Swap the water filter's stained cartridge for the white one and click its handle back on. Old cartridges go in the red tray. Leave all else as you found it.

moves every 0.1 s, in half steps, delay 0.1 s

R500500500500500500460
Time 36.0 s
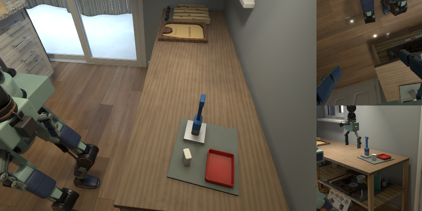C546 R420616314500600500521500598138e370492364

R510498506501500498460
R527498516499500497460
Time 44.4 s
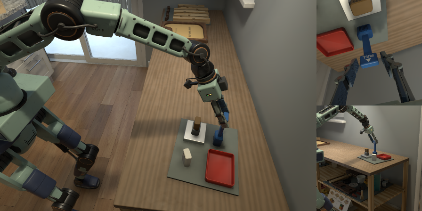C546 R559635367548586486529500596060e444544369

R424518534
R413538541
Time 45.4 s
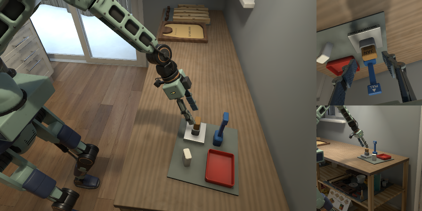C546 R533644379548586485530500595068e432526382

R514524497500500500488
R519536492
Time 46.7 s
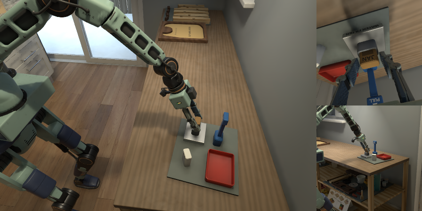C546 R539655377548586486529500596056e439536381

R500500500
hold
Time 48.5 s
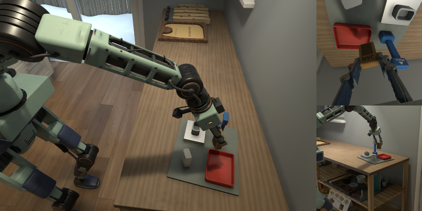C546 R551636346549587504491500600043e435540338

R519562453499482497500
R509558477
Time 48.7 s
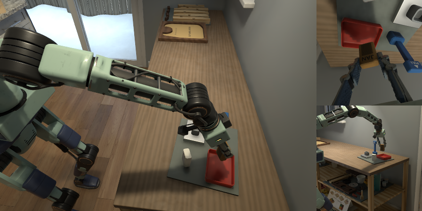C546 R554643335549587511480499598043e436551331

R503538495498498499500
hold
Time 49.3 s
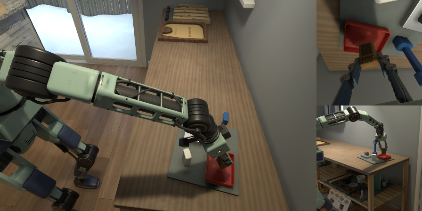C546 R555650334549586511477500597043e438558329

R505528499
R504538500
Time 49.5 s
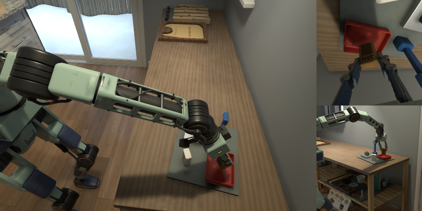C546 R555651334549586511477500597043e438559329

R502538501
R500534500
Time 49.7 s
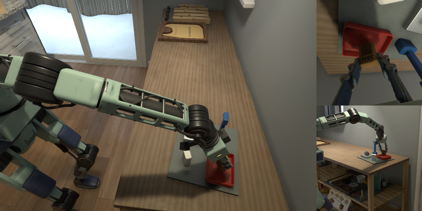C546 R555655334549587512477500597043e439562329

R501524498
R500512500
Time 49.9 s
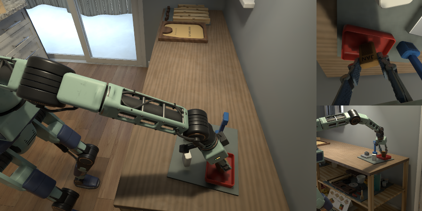C546 R555659334549586511477500597043e440564330

hold
hold
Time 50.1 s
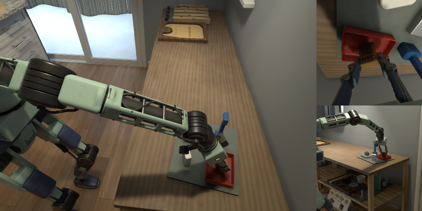C546 R555660334549586511477500597043e440565329

R500500500499500502517
hold
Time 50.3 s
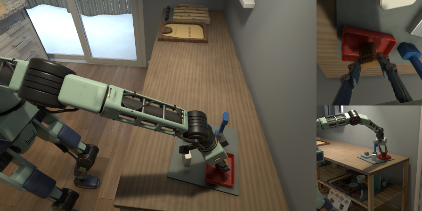C546 R555660334549586511477500597043e440565330

hold
hold
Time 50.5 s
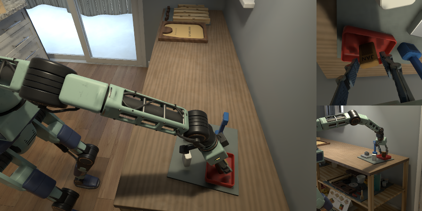C546 R555660334548587511477500597060e440565330

R498498499
R492482498
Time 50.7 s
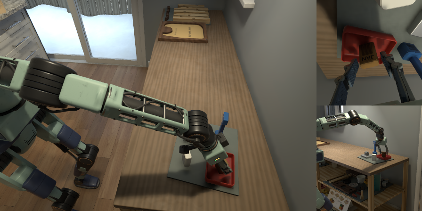C546 R555660334548587511477500597060e440565330

R483464497
R463442499
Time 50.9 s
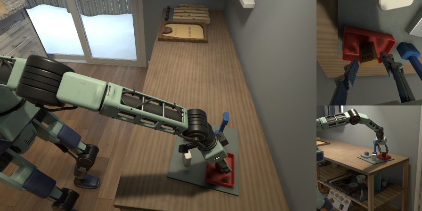C546 R554658333549587511477500597060e439564329

R444432504501502503508
R423440512500504504500
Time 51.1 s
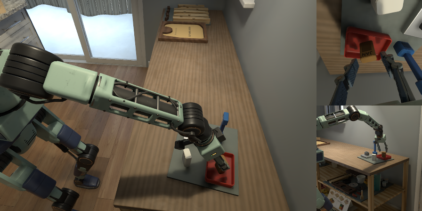C546 R550651334549587511478500597060e436557328

R408460522499506509500
R400476527499506509500
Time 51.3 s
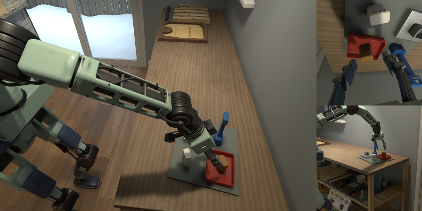C546 R541645335547587510480500598068e431545327

R402486528499506509500
R417506522499506509500e469448517
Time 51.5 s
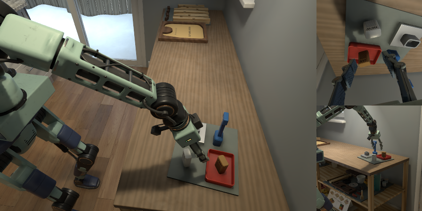C546 R530643338546589508482500598068e426535329

R438524519499506509500e486474512
R467540513e505498508
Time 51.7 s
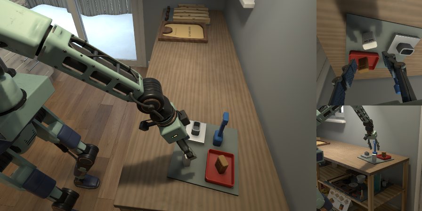C546 R524643340544590507484500599068e422528331

R489540507
R498526503
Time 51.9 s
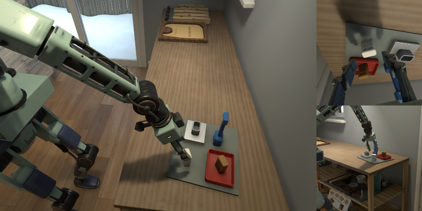C546 R519648341542590506485500599068e422527332

hold
R500500500
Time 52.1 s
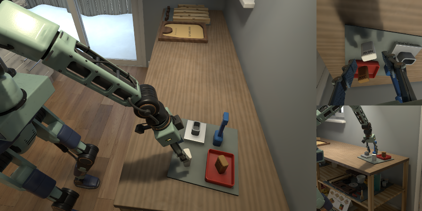C546 R519650342542591506485500599068e423529332

hold
R502502501500500500496
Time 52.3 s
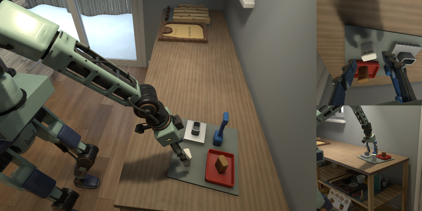C546 R519650342542591506485500599068e423529332

R506512501500502500500
R512524500500504500489
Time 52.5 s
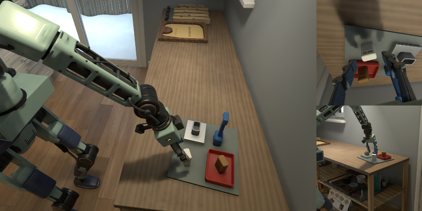C546 R520651342542591506485500599064e423529332

R518534501
R520538502500502500500
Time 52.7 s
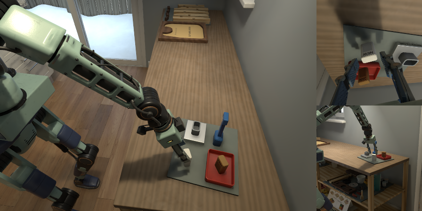C546 R520653342542591506487500599058e425531333

R518536501
R513528501
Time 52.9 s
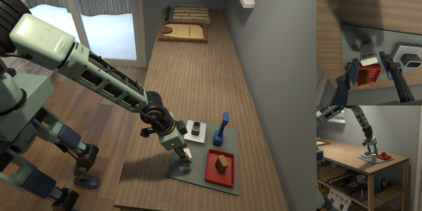C546 R523658342542591506487500599056e428534333

R507514500
hold
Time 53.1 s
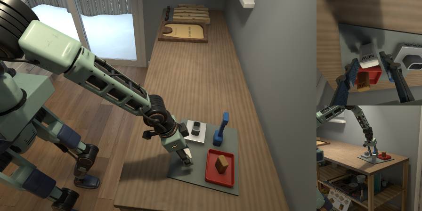C546 R524661342542591505487500599056e430537334

hold
hold
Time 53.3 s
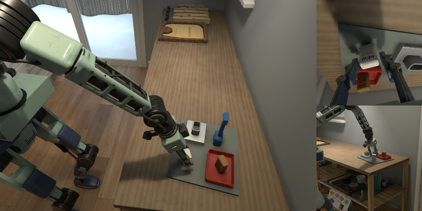C546 R524661342542591505487500599056e430537334

R500500500500500500482
hold
